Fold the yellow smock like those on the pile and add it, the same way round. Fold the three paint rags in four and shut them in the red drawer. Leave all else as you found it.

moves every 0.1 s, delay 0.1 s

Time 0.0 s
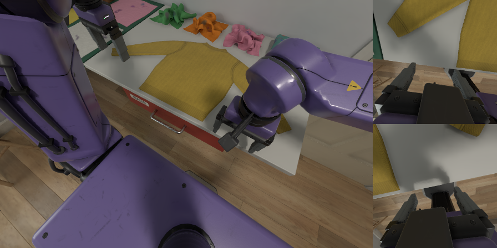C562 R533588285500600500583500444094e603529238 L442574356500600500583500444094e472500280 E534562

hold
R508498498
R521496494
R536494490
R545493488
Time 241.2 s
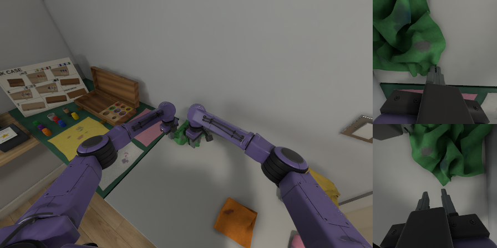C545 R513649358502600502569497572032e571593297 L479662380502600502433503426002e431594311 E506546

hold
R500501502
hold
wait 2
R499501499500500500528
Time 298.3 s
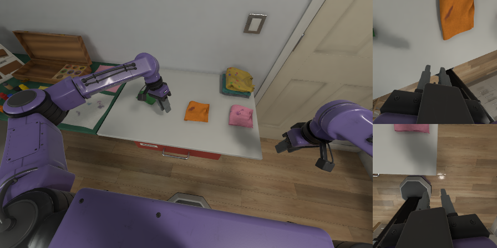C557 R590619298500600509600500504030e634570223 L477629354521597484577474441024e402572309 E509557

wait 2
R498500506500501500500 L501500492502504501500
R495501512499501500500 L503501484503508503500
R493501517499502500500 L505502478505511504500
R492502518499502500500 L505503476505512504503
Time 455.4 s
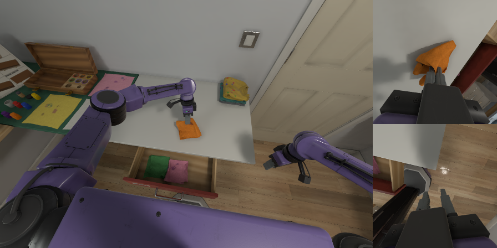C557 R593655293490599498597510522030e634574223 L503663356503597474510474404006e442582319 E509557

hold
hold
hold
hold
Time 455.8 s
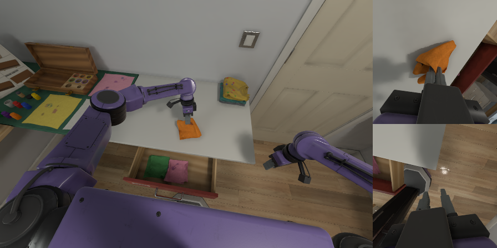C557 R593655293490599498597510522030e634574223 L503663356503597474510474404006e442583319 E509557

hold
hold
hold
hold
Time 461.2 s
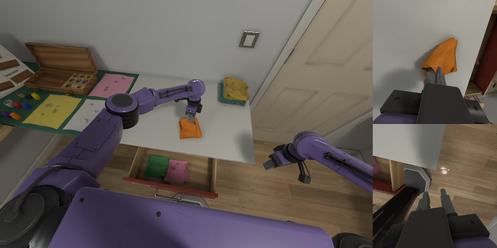C557 R593655293490599498597510522030e634574223 L509665361494599484463483409006e452585317 E509557

L509502503503518498500
L509502502503518498500
L509502501502518498500
L509502501502518499500
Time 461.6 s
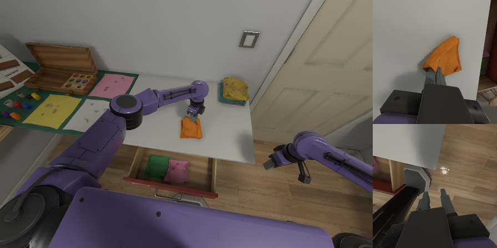C557 R593655293490599498597510522030e634574223 L512665362493599489443487419006e455586316 E509557

L509503501501518499500
L510503500501519499500
L510502499501520499500e508506497
L511501498501520499500
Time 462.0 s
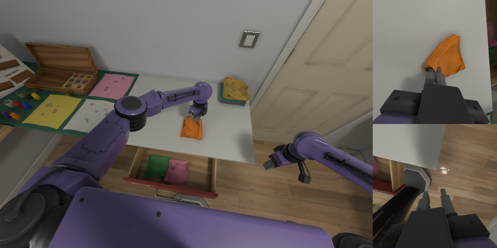C557 R593655293490599498597510522030e634574223 L516666362492599492426489434006e458586315 E509557

L511501498501520500500
L510501497501520500500
L510501496500521500500
L510500496500521500500
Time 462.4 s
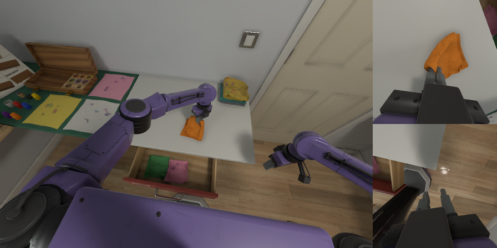C557 R593655293490599498597510522030e634574223 L520667361491599495411490455006e462588314 E509557

L510500495500521500500
L510500494500521500500
L509500494500522500500
L508500493500522500500e499503499
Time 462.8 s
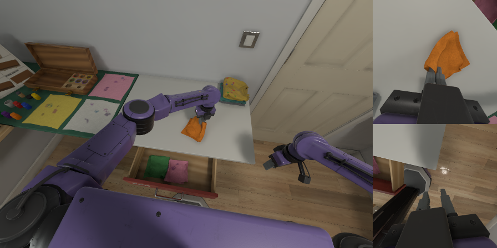C557 R593655293490599498597510522030e634574223 L523667359490599498402489481006e464588313 E509557

L508499492500522499500
L508500491500522499500
L507499492500522500500
L506500491500521500500
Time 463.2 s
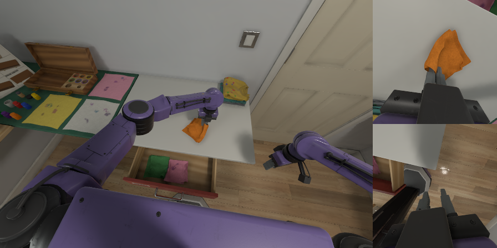C557 R593655293490599498597510522030e634574223 L526667357490600501401490509006e463588313 E509557

L504500494500514500500
hold
hold
L500500500500500500500
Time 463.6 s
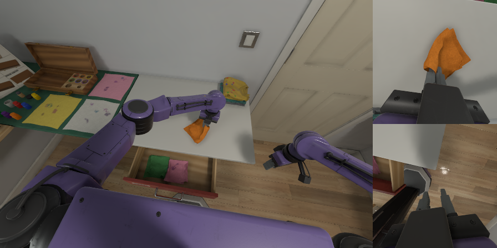C557 R593655293490599498597510522030e634574223 L528667354490599503405490528006e463588314 E509557

hold
hold
hold
hold
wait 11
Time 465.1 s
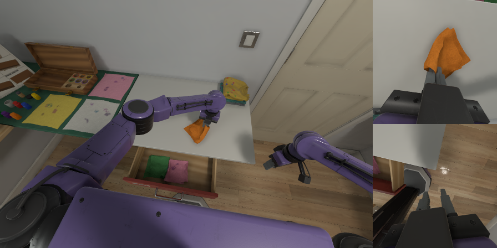C557 R593655293490599498597510522030e634574223 L528667354490599503405490528006e463588314 E509557

hold
hold
hold
hold
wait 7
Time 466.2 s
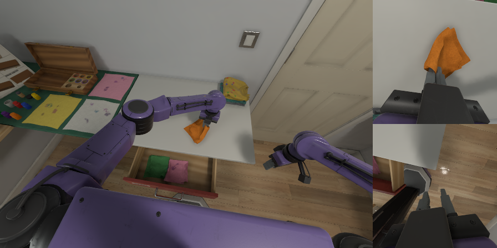C557 R593655293490599498597510522030e634574223 L528667354490599503405490528006e463588314 E509557

hold
hold
hold
hold
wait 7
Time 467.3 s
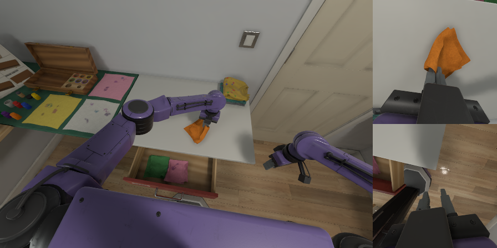C557 R593655293490599498597510522030e634574223 L528667354490599503405490528006e463588314 E509557

hold
hold
hold
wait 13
L499498500500496500500
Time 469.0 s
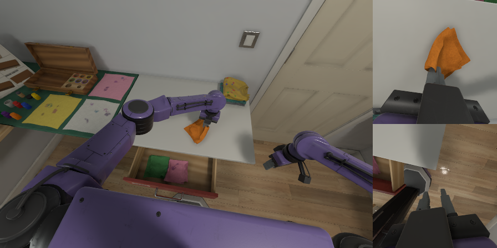C557 R593655293490599498597510522030e634574223 L528667354490599503405490528003e463588314 E509557

L498497501500491500500
L497496502500487500500
L497496502500485500500e500501500
L497496502500484500500
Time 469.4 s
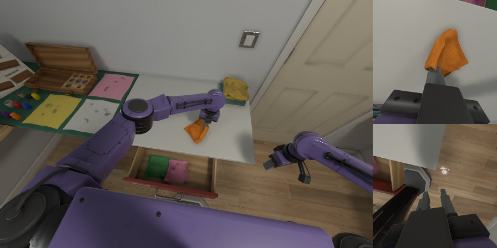C557 R593655293490599498597510522030e634574223 L527666355490599502402490517003e463587314 E509557

L497497502500483500500
L497497503500482500500
L497497503500480500500
L497498502500479500500
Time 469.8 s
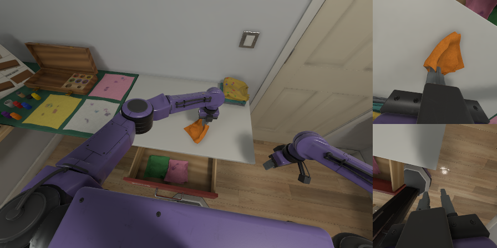C557 R593655293490599498597510522030e634574223 L526665356490599500401490495003e463587314 E509557

L497499502500479500500
L498500502500480500500
L498500502500480500500
L498501502500481500500e502503500
